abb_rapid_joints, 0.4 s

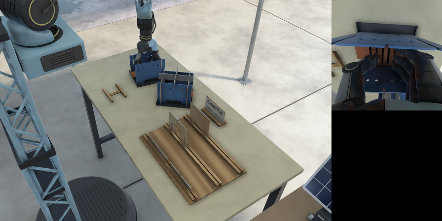R joints -20 74 8 91 -27 17 61, 651 289 929, 0 1 -100, 97 -22 0, 35, tips 0 -30 176, 30 28 178, 0 28 178, -30 28 178. Torso joints 897. Camera -106 -1020 1940, 41 61 -67, 83 -56 0
MoveAbsJ [-19.7,73.8,8.1,91.1,-27.2,16.7,61.0], vmax, fine, tool0;
g_MoveTo 35.0;
Set_thumb [0.0,-30.3,175.9];
Set_index [30.3,28.0,178.2];
Set_middle [0.0,28.0,178.1];
Set_ring [-30.3,27.9,178.3];
Set_torso [897.4];

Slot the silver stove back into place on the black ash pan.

MoveAbsJ [-16.8,62.7,10.8,99.1,-27.2,20.6,60.4], vmax, fine, tool0;
g_MoveTo 35.1;
Set_thumb [0.0,-30.5,176.1];
Set_index [30.3,27.9,178.1];
Set_middle [0.0,27.9,178.1];
Set_ring [-30.3,27.8,178.2];
